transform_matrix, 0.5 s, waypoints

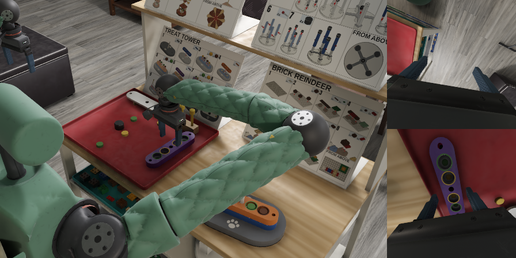R 608 -55 70, 0 0 -100, 20 98 0, 68. L 517 552 227, 0 0 -100, 0 100 0, 110. Camera -339 -710 989, 68 40 -61, 52 -86 1
right matrix: -0.979 0.202 0.004 0.608 0.202 0.979 -0.002 -0.055 -0.004 -0.001 -1.000 0.070; gripper: 0.068
left matrix: -1.000 0.000 -0.002 0.517 0.000 1.000 0.001 0.552 0.002 0.001 -1.000 0.227; gripper: 0.110

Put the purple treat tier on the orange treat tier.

right matrix: -0.979 0.203 0.003 0.609 0.203 0.979 -0.003 -0.055 -0.003 -0.002 -1.000 0.032
left matrix: -1.000 0.000 -0.002 0.517 0.000 1.000 0.002 0.552 0.002 0.002 -1.000 0.226
